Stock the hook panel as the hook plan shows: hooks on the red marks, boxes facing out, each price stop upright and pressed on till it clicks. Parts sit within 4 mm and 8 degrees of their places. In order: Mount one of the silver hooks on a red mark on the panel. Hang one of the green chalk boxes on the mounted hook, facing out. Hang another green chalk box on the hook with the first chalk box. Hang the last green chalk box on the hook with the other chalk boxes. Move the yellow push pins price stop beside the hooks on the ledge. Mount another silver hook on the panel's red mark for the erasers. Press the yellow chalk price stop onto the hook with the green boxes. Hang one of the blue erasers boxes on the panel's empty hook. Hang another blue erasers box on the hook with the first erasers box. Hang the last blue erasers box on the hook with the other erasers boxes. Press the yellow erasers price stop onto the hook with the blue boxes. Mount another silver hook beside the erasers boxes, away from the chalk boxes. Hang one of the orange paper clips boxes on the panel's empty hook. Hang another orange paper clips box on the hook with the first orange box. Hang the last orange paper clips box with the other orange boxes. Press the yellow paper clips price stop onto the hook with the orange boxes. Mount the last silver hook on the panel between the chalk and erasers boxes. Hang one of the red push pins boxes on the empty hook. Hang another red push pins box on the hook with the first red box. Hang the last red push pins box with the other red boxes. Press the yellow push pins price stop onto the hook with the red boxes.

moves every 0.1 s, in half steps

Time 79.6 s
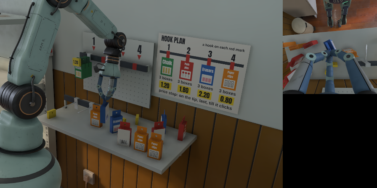C519 R468605541492597475454518587000t500493646i507505647m494503646e426501500

R461426574509422498500
R466430579507424495500
R467436583504426493500
R470442588500426490500
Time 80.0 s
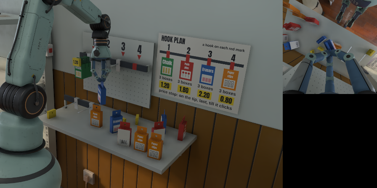C519 R461590559511597479415520549000t500493646i507505647m494503646e419499498

R474446591498428491500
R483458586494436491500
R493468578492448490500
R501482559495466495500t500510495i486490491
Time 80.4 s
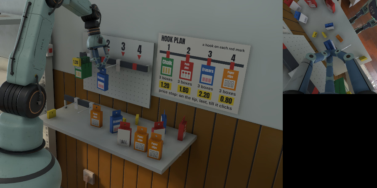C519 R458581576526595482404527507000t500493646i507505647m494503646e418502506

R505494536498482498500
R505498515
R501498504500498498500
R500500500
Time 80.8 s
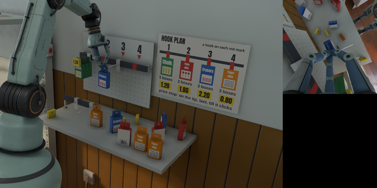C519 R459581580528595483404528502000t500493646i507505647m494503646e418503509

hold
hold
R500500500498500500500
R502500502494498499500
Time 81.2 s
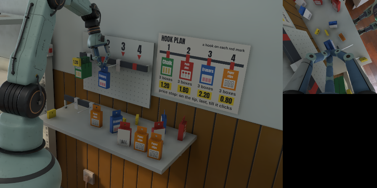C519 R459581580528594482404529501000t500493646i507505647m494503646e418503509

R503500505490496500500
R504500509490496500500
R507500514494496499500
R511500518
